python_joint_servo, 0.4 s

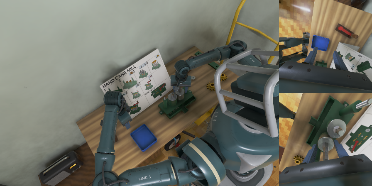R joints 83 26 -88 101 84 -90 -60, 435 -65 112, 0 0 -100, 71 70 0, 56. L joints 110 69 -93 111 -78 103 -46, 399 330 256, 0 0 -100, 100 3 0, 52. Torso joints 378. Base. Camera -23 404 1053, 53 -23 -82, -57 -81 -14
right.servo_j([1.455, 0.457, -1.537, 1.759, 1.462, -1.575, -1.051])
right.gripper.move(0.056)
left.servo_j([1.916, 1.211, -1.617, 1.931, -1.356, 1.791, -0.802])
left.gripper.move(0.052)
torso.move(0.378)
base.move(0.000, 0.000, 0.000)

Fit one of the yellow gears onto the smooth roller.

right.servo_j([1.498, 0.457, -1.499, 1.762, 1.511, -1.625, -1.051])
